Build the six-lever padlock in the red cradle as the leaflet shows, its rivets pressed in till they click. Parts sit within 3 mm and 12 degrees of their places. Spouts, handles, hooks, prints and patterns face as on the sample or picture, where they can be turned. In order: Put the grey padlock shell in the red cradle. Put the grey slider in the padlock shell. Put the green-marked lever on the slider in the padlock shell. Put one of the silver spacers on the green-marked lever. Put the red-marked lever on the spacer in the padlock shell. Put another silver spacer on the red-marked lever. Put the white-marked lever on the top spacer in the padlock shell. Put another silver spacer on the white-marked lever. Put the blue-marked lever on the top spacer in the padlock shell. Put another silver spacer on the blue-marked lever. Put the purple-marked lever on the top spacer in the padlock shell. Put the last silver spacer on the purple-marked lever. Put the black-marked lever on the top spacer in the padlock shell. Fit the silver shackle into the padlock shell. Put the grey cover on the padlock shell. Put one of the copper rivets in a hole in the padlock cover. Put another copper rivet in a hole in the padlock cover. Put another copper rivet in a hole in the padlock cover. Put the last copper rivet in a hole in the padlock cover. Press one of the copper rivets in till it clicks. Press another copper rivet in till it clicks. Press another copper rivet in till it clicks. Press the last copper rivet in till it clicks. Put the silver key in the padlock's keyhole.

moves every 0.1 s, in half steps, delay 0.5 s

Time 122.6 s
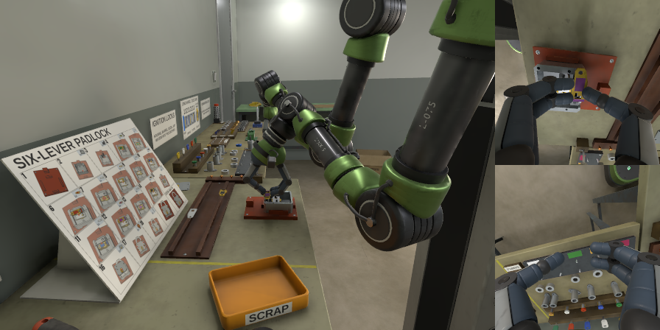C518 R522566541500600500476500403034t500474630i512525631m488525631e564558468 L515580434499600500400499505010t500515629i512487630m488488630e563558360

hold
L503504498500498500500
L502510499
L502512499
L502512499
L501514497
L502516496
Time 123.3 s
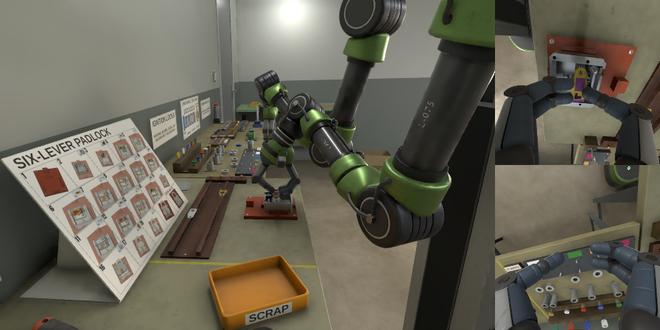C518 R522566541500600500476500403034t500474630i512525631m488525631e564558468 L520580437500600500400500505010t500515629i512487630m488488630e564558361

L502514496
hold
hold
hold
hold
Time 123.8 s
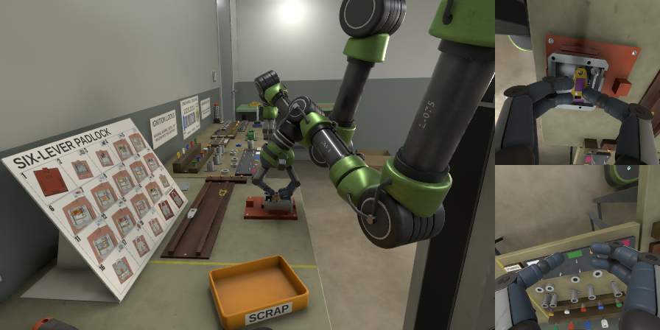C518 R522566541500600500476500403034t500474630i512525631m488525631e564558468 L520583438500600500400500504010t500515629i512487630m488488630e564558361

Lt500497498i500502499
Lt500499500i500501500m500501500
Lt500501500i500499500m500499500
Lt500502500i500498500m500497500
L502498499t500504500i500496500m500496500
Li500495500m500495500
Lm500496500
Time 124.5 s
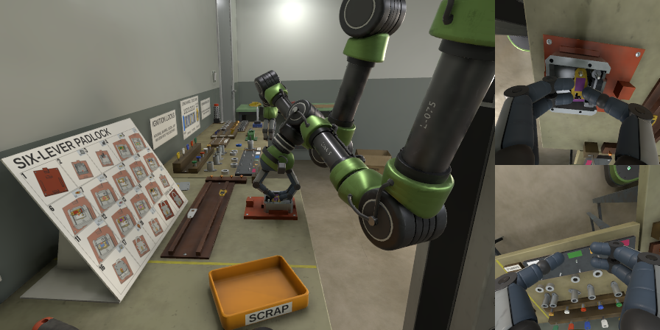C518 R522566541500600500476500403034t500474630i512525631m488525631e564558468 L520584437500600500400500504010t500515629i512487630m488488630e564558360

hold
Lt500501500
hold
hold
hold
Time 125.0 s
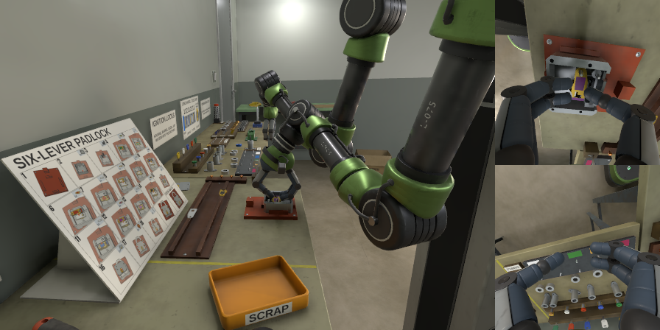C518 R522566541500600500476500403034t500474630i512525631m488525631e564558468 L520584437500600500400500504016t500518629i512484630m488484630e564558360

L502488499
L498476497
L473468492499500503500
L442470486
L404478481499502506500
L378486477500502507500
L363494473501502509500
L356498470501502509500
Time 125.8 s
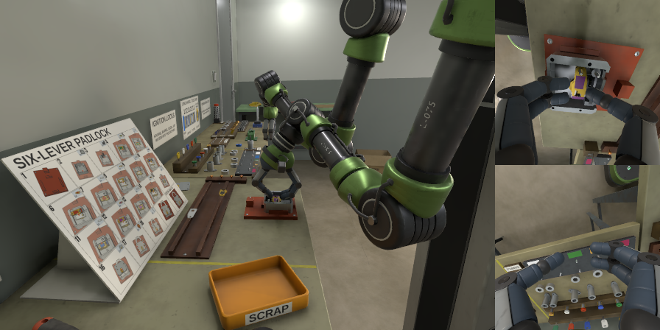C518 R522566541500600500476500403034t500474630i512525631m488525631e564558468 L520583438500600500400500504020t500520629i512482631m488482631e564558360

L353498470501502512500
L353498470501504512500
L354500472501504512500
L360504470502502511500
L385514474501502509500
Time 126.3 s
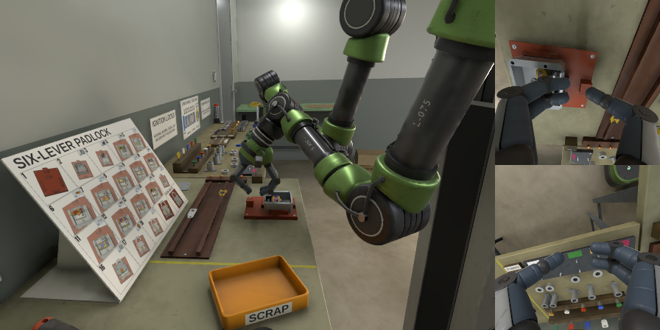C518 R522566541500600500476500403034t500474630i512525631m488525631e564558468 L502579435497600500400497505020t500520629i512482631m488482631e559557363

L417524482
L453522488
hold
hold
hold
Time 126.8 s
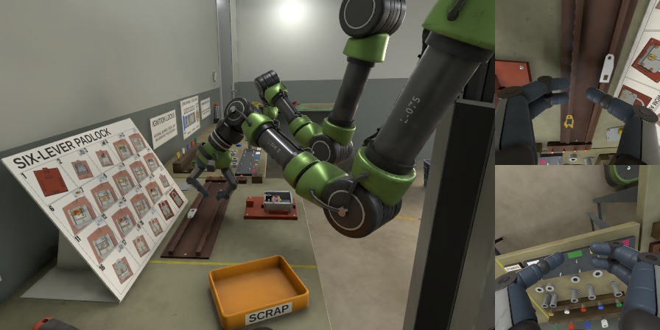C518 R522566541500600500476500403034t500474630i512525631m488525631e564558468 L473580429491600500401491507020t500520629i512482631m488482631e549554366

hold
L502514496501502502500
L502526496
L502532496
L502528496
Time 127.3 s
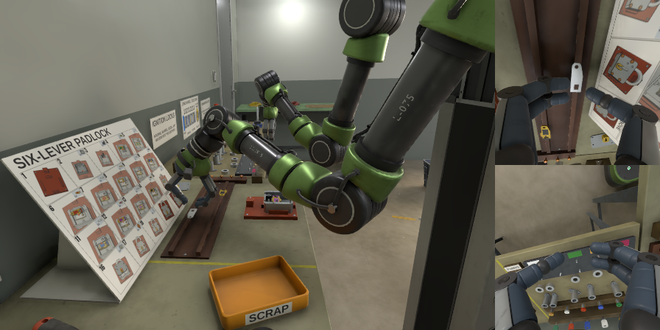C518 R522566541500600500476500403034t500474630i512525631m488525631e564558468 L462583427489599501401489507020t500520629i512482631m488482631e545553366

L501522497
L503516498
hold
hold
hold
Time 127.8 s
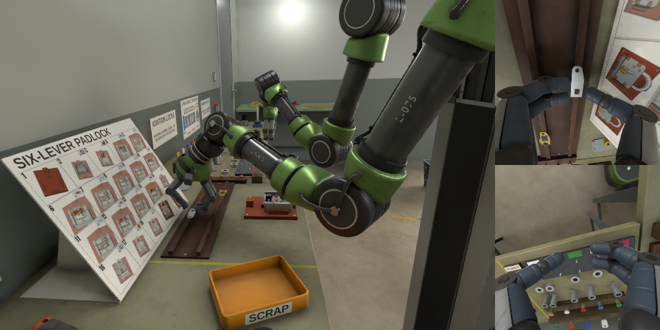C518 R522566541500600500476500403034t500474630i512525631m488525631e564558468 L462587427488599501401488508020t500520629i512482631m488482631e546553365

hold
Lt500495500i500505500m500505500
hold
Lt500495500i500505500m500505500
Lt500495500i500505500m500505500
Lt500499500i500501500m500501500
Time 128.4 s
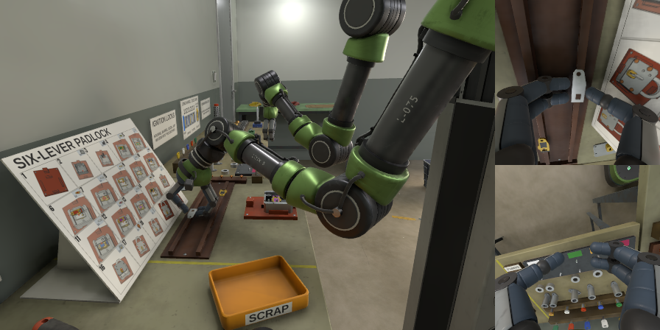C518 R522566541500600500476500403034t500474630i512525631m488525631e564558468 L462589427488599501401488508020t500520629i512482631m488482631e546554365

Lt500497498i500502499m500502499
L501496497
L501490497t500496498i500503499m500503499
L501484497
L502476499
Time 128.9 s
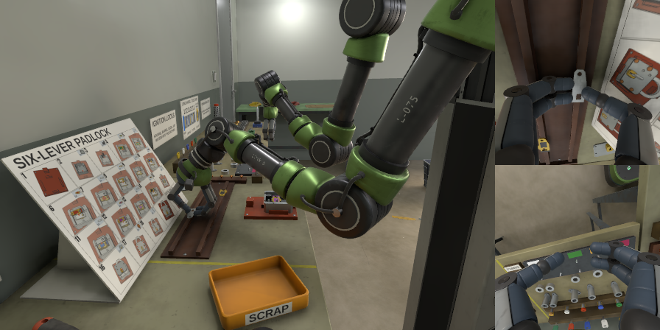C518 R522566541500600500476500403034t500474630i512525631m488525631e564558468 L462589427488599501401488508009t500514630i512488631m488488631e546554365

L502476499
L502482499
hold
hold
hold
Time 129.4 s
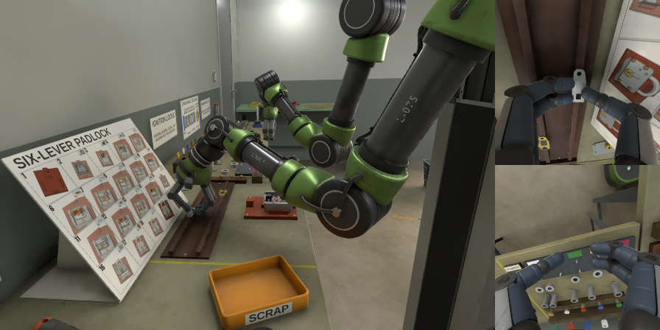C518 R522566541500600500476500403034t500474630i512525631m488525631e564558468 L462588427488599501401488508008t500514629i512488631m488488631e546554365

hold
L506480498
L517464500
L549458508501500497500
L585466514499500496500
L615480518498500494500
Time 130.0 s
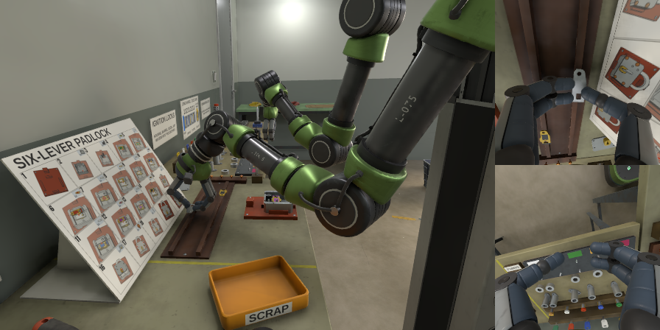C518 R522566541500600500476500403034t500474630i512525631m488525631e564558468 L462585427488599501401488508008t500514629i512488631m488488631e546553365

L630490520499500491500
L634496522499500491500
L634500522499500491500
L634500522499500491500
L634500522499500491500
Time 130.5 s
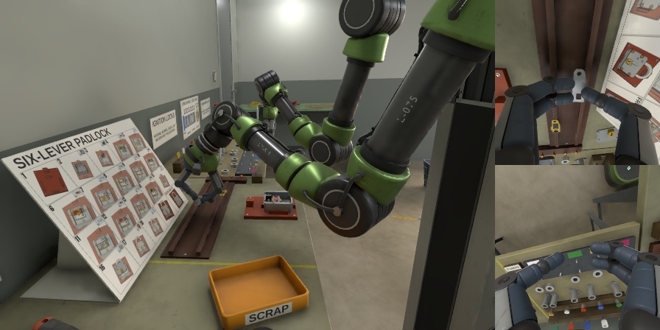C518 R522566541500600500476500403034t500474630i512525631m488525631e564558468 L470580428489599501401489508008t500514629i512488631m488488631e547554366

L634500522499500491500
L631500521499500491500
L611504516500500493500
L586508512500500493500
L551508506
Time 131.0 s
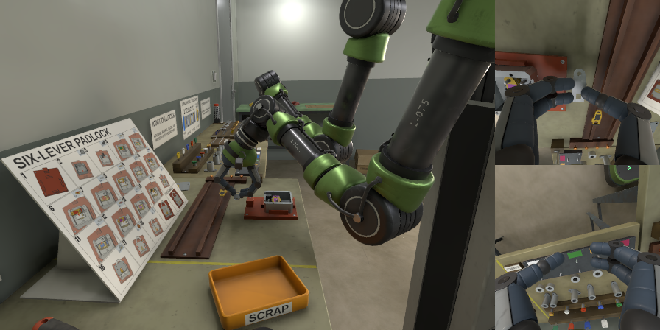C518 R522566541500600500476500403034t500474630i512525631m488525631e564558468 L495579433494600500401494508008t500514629i512488631m488488631e557557363

hold
L510502500
hold
hold
hold
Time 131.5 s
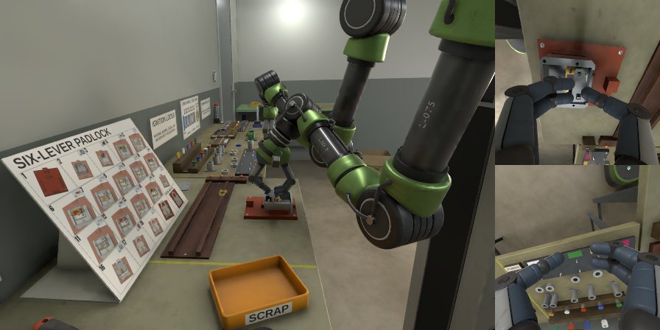C518 R522566541500600500476500403034t500474630i512525631m488525631e564558468 L518580437499600500400499508008t500514629i512488631m488488631e563558361

L502504499
L502508499
L502510499
L503510498
L503512498
L502514496
L501512497
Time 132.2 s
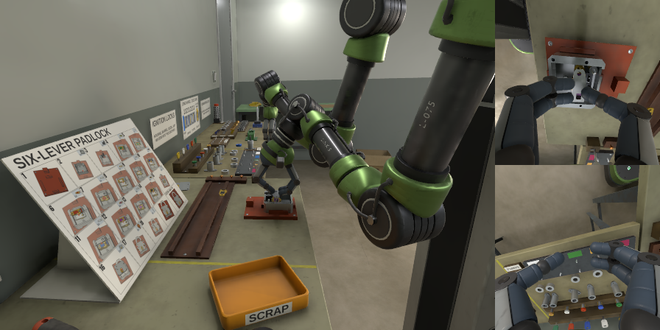C518 R522566541500600500476500403034t500474630i512525631m488525631e564558468 L519581437500600500400500508008t500514629i512488631m488488631e564558361

hold
hold
hold
hold
Lt500497499i500502499m500502499
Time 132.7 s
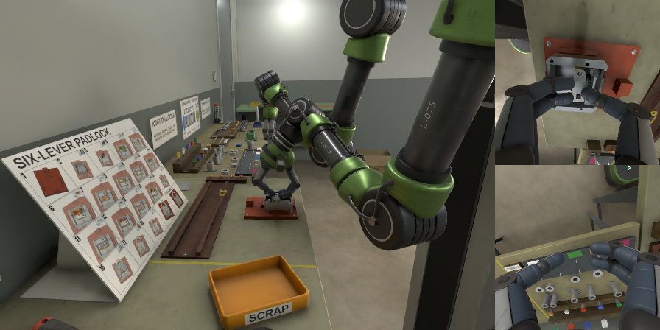C518 R522566541500600500476500403034t500474630i512525631m488525631e564558468 L520583437500600500400500508008t500514629i512488631m488488631e564558360

Lt500501499i500498499m500498499
Lt500505500i500495500m500495500
Lt500506500i500494500m500494500
hold
hold
hold
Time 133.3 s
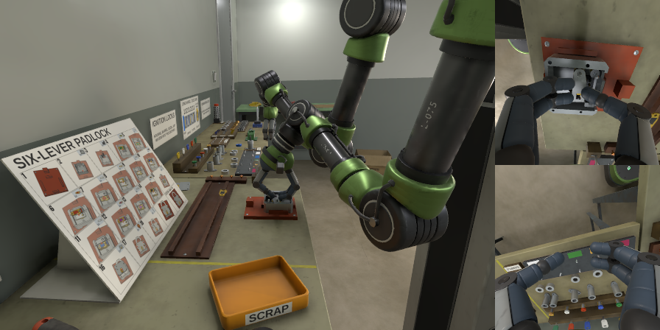C518 R522566541500600500476500403034t500474630i512525631m488525631e564558468 L519584437500600500400500508008t500514629i512488631m488488631e564558359

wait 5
L502486499
L498476501
L476468514
L450472530
L417480552500498500500
L394488565
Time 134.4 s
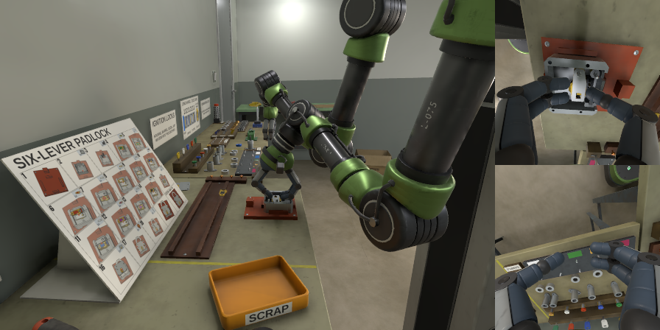C518 R522566541500600500476500403034t500474630i512525631m488525631e564558468 L519584437500600500400500508020t500520629i512482630m488482631e564558359

L381494574
L375496576
L373498577
L378500574
L401512561
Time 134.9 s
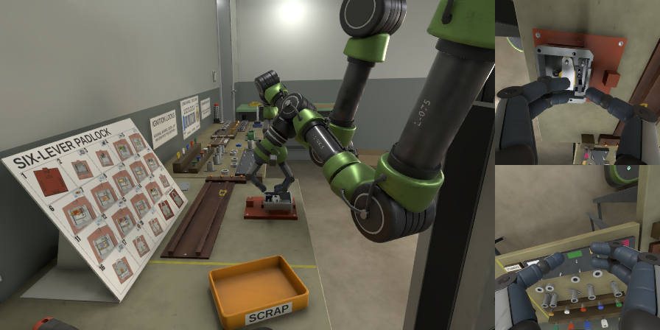C518 R522566541500600500476500403034t500474630i512525631m488525631e564558468 L513580441500600500400500508020t500520629i512482631m488482631e561557366

L429522544
L459522526
hold
hold
hold
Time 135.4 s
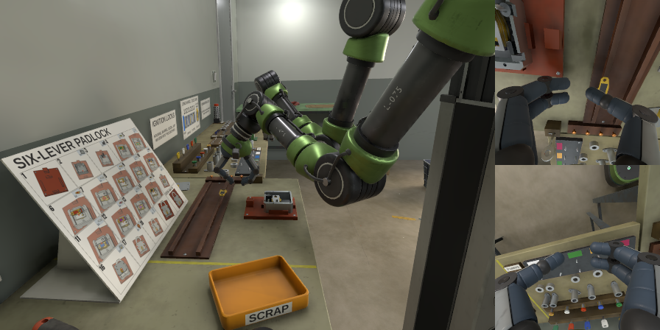C518 R522566541500600500476500403034t500474630i512525631m488525631e564558468 L489580456500600499400501507020t500520629i512482631m488482631e547547383

hold
hold
L501514494
L500526493500502500500
L502532492
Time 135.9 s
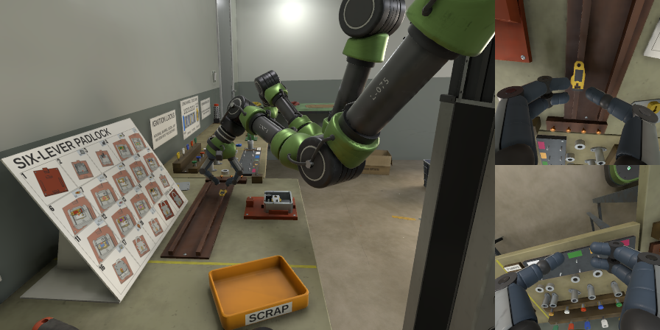C518 R522566541500600500476500403034t500474630i512525631m488525631e564558468 L480583462500600499400500507020t500520629i512482630m488482631e542542388

L501530494
L502522496
L502516499
hold
L502502499
hold
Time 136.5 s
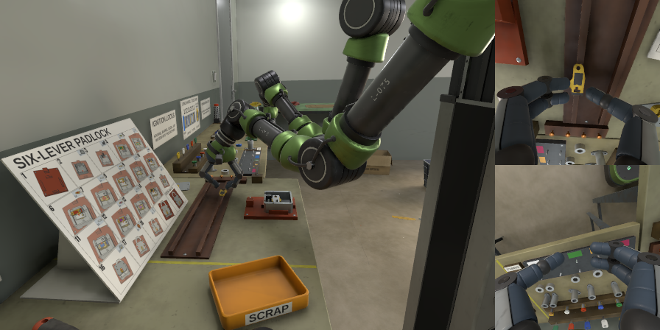C518 R522566541500600500476500403034t500474630i512525631m488525631e564558468 L480586462500600499400500508020t500520629i512482630m488482631e542542387

hold
Lt500495500i500505500m500505500
hold
Lt500495500i500505500m500505500
Lt500501500i500499500m500502500
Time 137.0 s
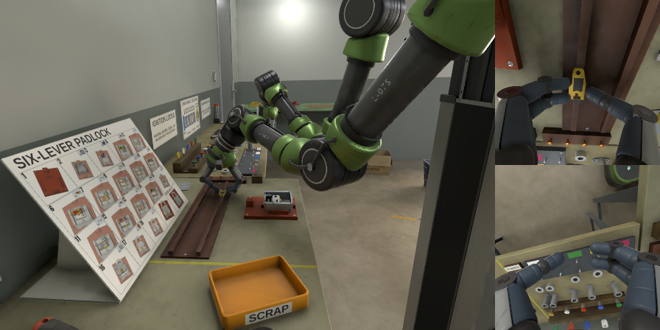C518 R522566541500600500476500403034t500474630i512525631m488525631e564558468 L480589462500600500400500508020t500520629i512482630m488482631e542543387

Lt500498499i500501499m500501499
Lt500497497i500503498m500502498
L501496497t500496498
L501490497i500502499m500502499
L502482499
L503474498
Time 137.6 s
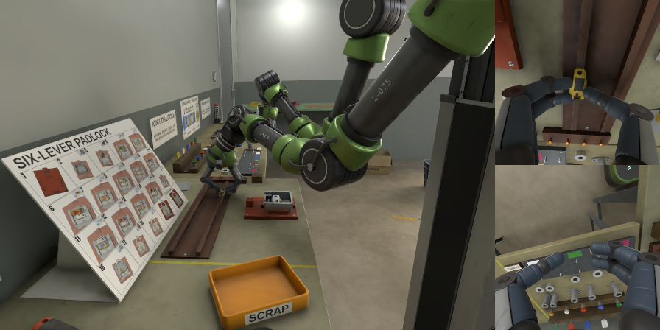C518 R522566541500600500476500403034t500474630i512525631m488525631e564558468 L480589462500600500400500508014t500516630i512485631m488486631e542543387

L503474498
Li500502500
hold
hold
Lt500497499i500503499
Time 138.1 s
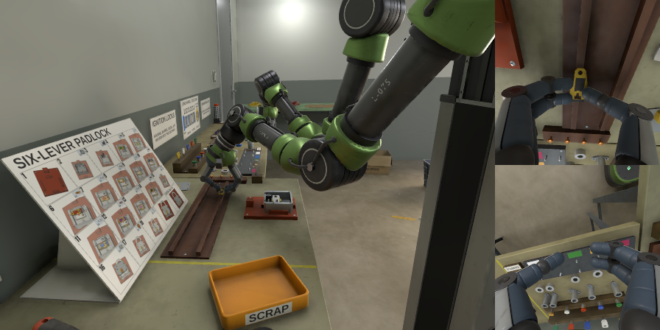C518 R522566541500600500476500403034t500474630i512525631m488525631e564558468 L480588462500600500400500508011t500515628i512486630m488486630e542543387

hold
Lm500502500
L503488498
L507472495
L526462485t500496498i500504498
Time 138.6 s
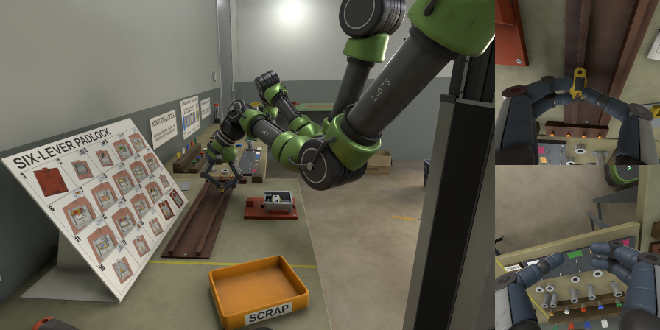C518 R522566541500600500476500403034t500474630i512525631m488525631e564558468 L480585461500600500400500508011t500515629i512486631m488487630e542543387

L557464466m500503499
L586476446500498500500
L606486435
L614494429
L615496428500498500500
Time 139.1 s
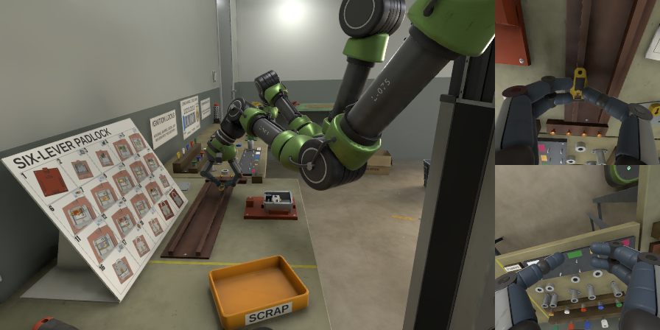C518 R522566541500600500476500403034t500474630i512525631m488525631e564558468 L480583461500600500400500508011t500515629i512486631m488487630e542542387

L615498428
L615500431502498499500
L604502436
L585506447
L559506462499498498500
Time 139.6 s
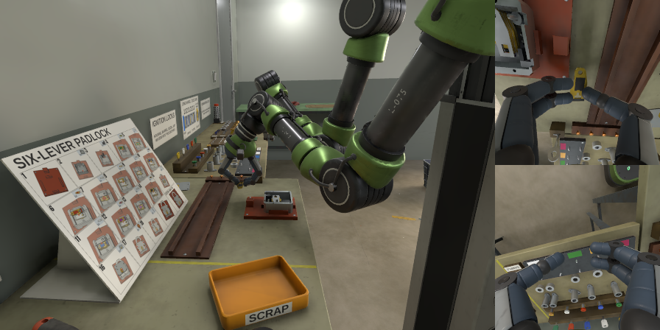C518 R523566541500600500476500403034t500474630i512525631m488525631e564558468 L497579451499600500400499507011t500515629i512486630m488487630e551550378

hold
hold
hold
hold
hold
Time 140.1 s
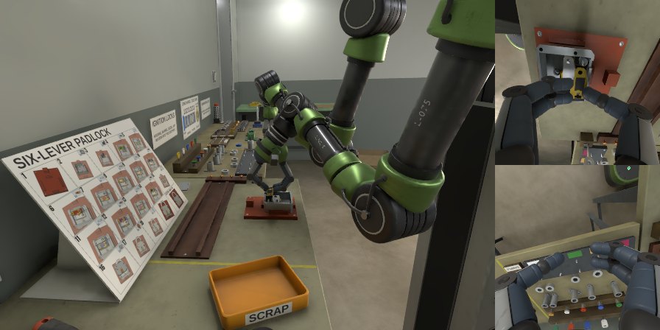C518 R522566541500600500476500403034t500474630i512525631m488525631e564558468 L517580439499600501400499506011t500515629i512486630m488487630e562557364

L503504498
L503510498
L503514498
L502512499
L502512499
L502512499
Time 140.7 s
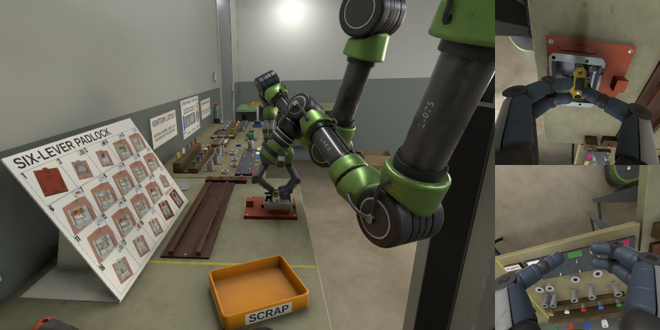C518 R522566541500600500476500403034t500474630i512525631m488525631e564558468 L519580438500600500400500505011t500515629i512486630m488487630e564558361

hold
hold
hold
hold
Lt500497498i500502499m500501499
